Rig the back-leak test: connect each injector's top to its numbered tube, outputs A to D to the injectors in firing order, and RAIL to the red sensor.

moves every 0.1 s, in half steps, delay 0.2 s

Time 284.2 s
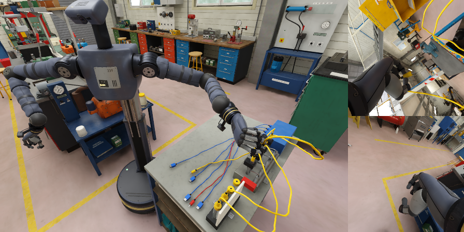C537 R289678414503599489401504510017t517525606i517569608m506543574r490540566l479540559e274582468 L572606335581509442559492581000t517462605i518441606m506455563r490457556l478458551e546603461

L477600496496536507500
L476594503498526506500
L474590512497518503500
L476586519
L477582520
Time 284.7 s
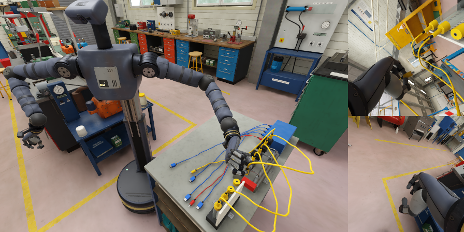C537 R289678414503599489401504510017t517525606i517569608m506543574r490540566l479540559e274582468 L564636332553510416585500553000t517462605i518441606m506455563r490457556l478458551e544608460

L481572518
L488554513
L495524506
hold
hold
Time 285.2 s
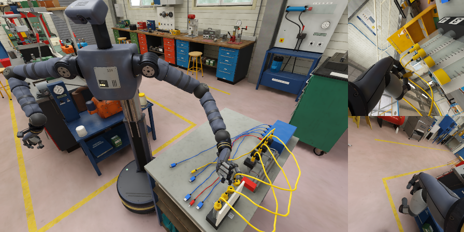C537 R289678414503599489401504510017t517525606i517569608m506543574r490540566l479540559e274582468 L559655337551509415586500551000t517462605i518441606m506455563r490457556l478458551e539618462

L497514503
L496528504
L497526503
L500514500
hold
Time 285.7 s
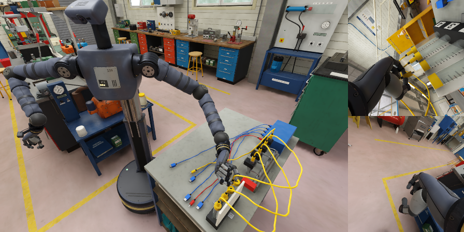C537 R289678414503599489401504510017t517525606i517569608m506543574r490540566l479540559e274582468 L558659337551509415586500551000t517462605i518441606m506455563r490457556l478458551e537621461

L500502500
hold
hold
L501506501499500504500
L501510501496500507500
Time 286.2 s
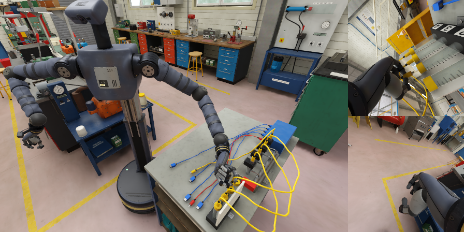C537 R289678414503599489401504510017t517525606i517569608m506543574r490540566l479540559e274582468 L558660337551509415586500551000t517462605i518441606m506455563r490457556l478458551e537621461

L501512501495500506500
L501512499496500504500
L500514500497500503500
L501514501
L501512501
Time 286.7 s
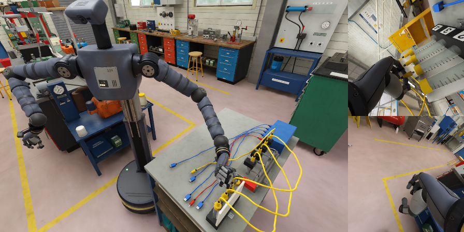C537 R289678414503599489401504510017t517525606i517569608m506543574r490540566l479540559e274582468 L559663337551509414586506551000t517462605i518441606m506455563r490457556l478458551e535624459

L503514503
hold
hold
hold
Li507531476m499504507
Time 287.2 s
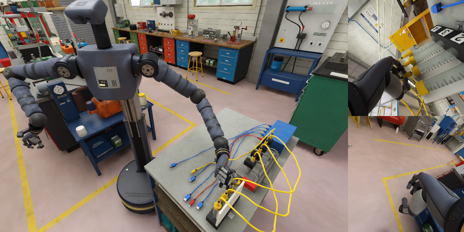C537 R289678414503599489401504510017t517525606i517569608m506543574r490540566l479540559e274582468 L559664337551508414586507551000t517462604i518441606m506455563r490457556l478458551e534625458

hold
Lm500504507
Lm500504507
Lm500504506
Lm500504507
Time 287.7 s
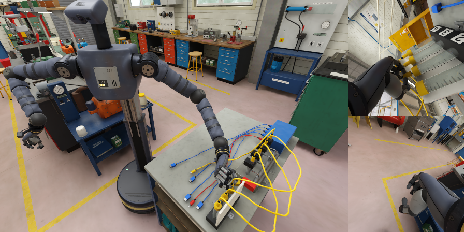C537 R289678414503599489401504510017t517525606i517569608m506543574r490540566l479540559e274582468 L559664337550509414586507551000t516462604i519441606m506460571r490457556l478458551e534625458

Lm500503507
hold
Lm500502506
Lm500502508
Lm500501509
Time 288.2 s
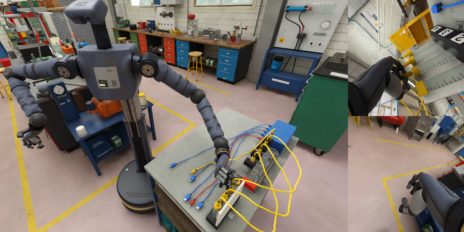C537 R289678414503599489401504510017t517525606i517569608m506543574r490540566l479540559e274582468 L559664337551509414586507551000t516462604i519441607m506466580r490457556l478458551e534625458

Lm499499511
Lm499497509
L502514504m499494507
L500518506m500492503
L502522507
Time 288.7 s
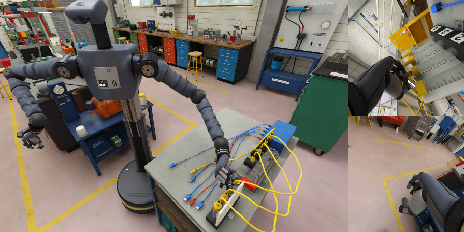C537 R289678414503599489401504510017t517525606i517569608m506543574r490540566l479540559e274582468 L559664337551509414586507551000t517461605i518440609m505469588r490457556l478458551e534625458

L502524507
L503524505
hold
hold
L503528508
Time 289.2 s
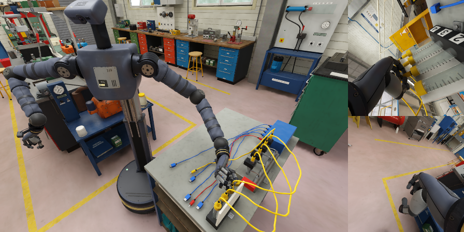C537 R288678414503599489401504510017t517525606i517569608m506543574r490540566l479540559e274582468 L559665337550508414586507551000t516460604i518439609m505465585r490457556l478458551e534625458

L505532510
L506536511
L508534509
hold
L505532510
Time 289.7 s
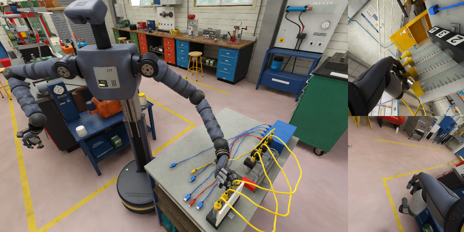C537 R288679414503599489401504510017t517525606i517569608m506543574r490540566l479540559e274582468 L559666338550507414586508551000t516459604i518438609m505465585r490457556l478458551e533626457

hold
hold
L506534508
hold
L502518504503500500500
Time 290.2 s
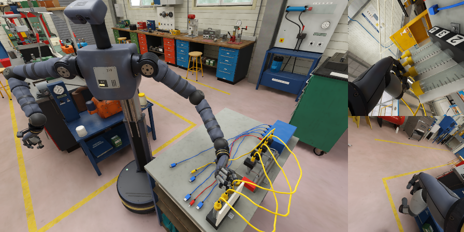C537 R288679414503599489401504510017t517525606i517569608m506543574r490540566l479540559e274582468 L559666338550507414586508551000t516459604i518438609m505465585r490457556l478458551e533626457

L499500501
L500498500501500499500
hold
L499500504
hold
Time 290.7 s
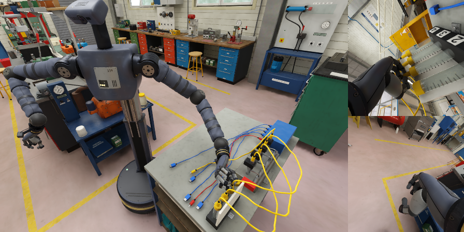C537 R289678414503599489401504510017t517525606i517569608m506543574r490540566l479540559e274582467 L559666338550508414586508551000t517459604i518438609m505465585r490457556l478458551e533626459

hold
L500500503t504480484i505528482m500501500
Lt502493495i502511495
Lt500501500i500499500m500499500
Lt500502500i500498500m500499501
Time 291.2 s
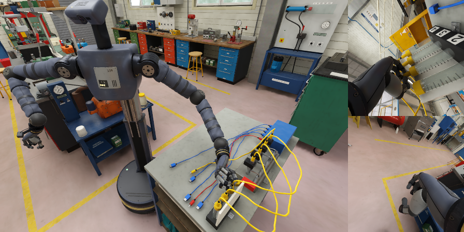C537 R289678414503599489401504510017t517525606i517569608m506543574r490540566l479540559e274582468 L559666338551507414586508551000t517460605i518438610m505465585r490457556l478458551e533626459

Lt500502500i499497500
Lt500503499i499497499
Lt500511501i499493498m500497495r500500503l501502503
Li499495498m501495493r500501504l500501503
Li500499499m501494492r500502507l500501504
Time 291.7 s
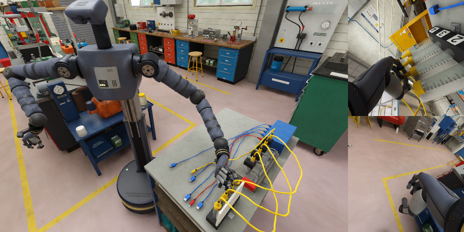C537 R289678414503599489401504510017t517525606i517569608m506543574r490540566l479540559e274582468 L559666338550508414586507551000t517464605i518434610m505464585r490457556l478458551e533626459

Li500503500m501497497r500501504l500501502
Li500503500m500498497r500500504l501502504
Lm500498498r500500502l501501504
L499500501r500500502l501501503
L495498506499500501500m500499499r500500502l500500502
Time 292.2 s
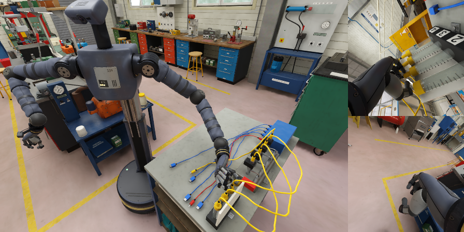C537 R289678414503599489401504510017t517525606i517569608m506543574r490540566l479540559e274582468 L559666338550508414586507551013t517473606i517433608m506458576r490459563l478461557e533626459

L491494513500498503500
L485490526502496507500r500501501
L478486537505494510500
L471488539509494514500
L467492535516492522500
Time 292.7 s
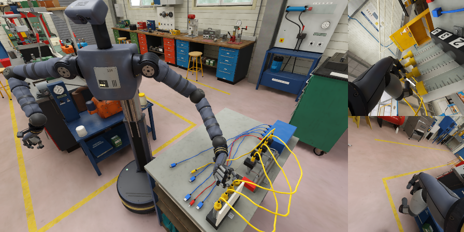C537 R289678414503599489401504510017t517525606i517569608m506543574r490540566l479540559e274582468 L557664342552511415584510553014t517473606i517433608m506457574r490460566l478461560e533625466

L462502525526490531500
L461510517535490536500
L461514511539490540500
L461516511541490544500
L461518511541490544500
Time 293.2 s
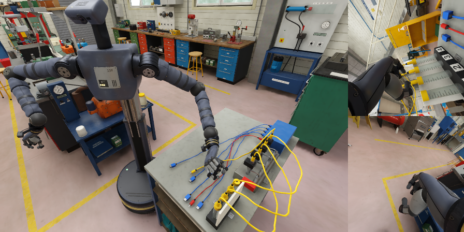C537 R289678414503599489401504510017t517525606i517569608m506543574r490540566l479540559e274582468 L547665350552542426576517563014t517473606i517433608m506457574r490460566l478461560e538616473

L464518511541490544500
L464518508541490544500
L465518506539492540500
L475514504527494529500
L490506502515496516500
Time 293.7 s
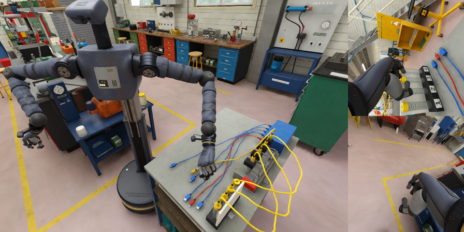C537 R289678414503599489401504510017t517525606i517569608m506543574r490540566l479540559e274582468 L537671354534581451563519575014t517473606i517433608m506457574r490460566l478461560e547598463

L493504505510498509500e503472473
Re501500501 L492502503508498509500e502480480
Re500502500 L493504505508498509500e500482482
Re501500501 L497504503509496508500e499488489
L495504503509498508500
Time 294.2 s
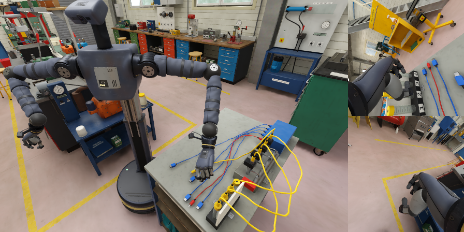C537 R289678414503599489401504510017t517525606i517569608m506543574r490540566l479540559e274582468 L532674355520592467556517581014t517473606i517433608m506457574r490460566l478461560e550584450

L492506503509500511500
L492506503509500511500
L490506505508498512500
L488512513514486518500
L482520524520476523500
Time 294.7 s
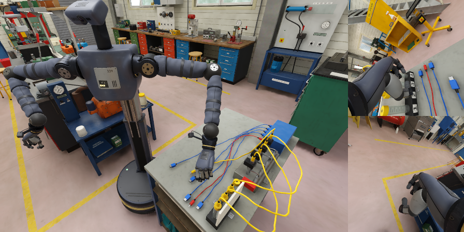C537 R289678414503599489401504510017t517525606i517569608m506543574r490540566l479540559e274582468 L530676356513596476553514583014t517473606i517433608m506457574r490460566l478461560e550585450

L486518525515476519500
L494512522508480509500
L497508519503482503500
L495506517502484504500
L495508517502484504500
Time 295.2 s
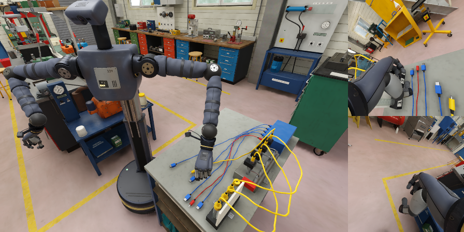C537 R289678414503599489401504510017t517525606i517569608m506543574r490540566l479540559e274582468 L527680362502599488535510593014t517473606i517433608m506457574r490460566l478461560e550584450

L497508516502484504500
L497508516502482504500
L497510521502478504500
L496514529502474504500e500512524
L496514531503470505500e499520534
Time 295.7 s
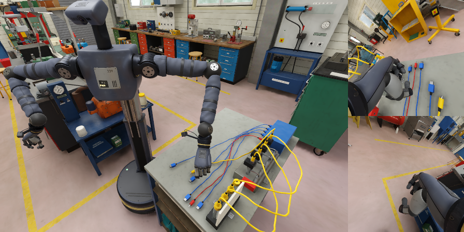C537 R289678414503599489401504510017t517525606i517569608m506543574r490540566l479540559e274582468 L526682366501599490522510597014t517473606i517433608m506457574r490460566l478461560e550584452

L496514534503466505500
L497520546504458504500
L496526555505448507500
L494532558506444508500
L495536554506448508500e470568561
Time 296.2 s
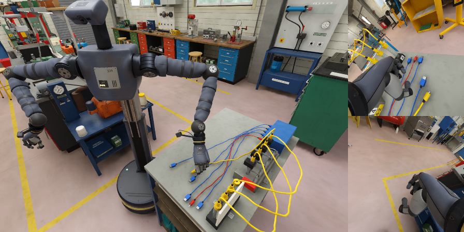C537 R289678414503599489401504510017t517525606i517569608m506543574r490540566l479540559e274583468 L525687377499600493486507599014t517473606i517433608m506457574r490460566l478461560e548595467

L495542539505460510500e471556539
L497548524506472511500
L501540508505484510500
L501528501502492507500
L500516500
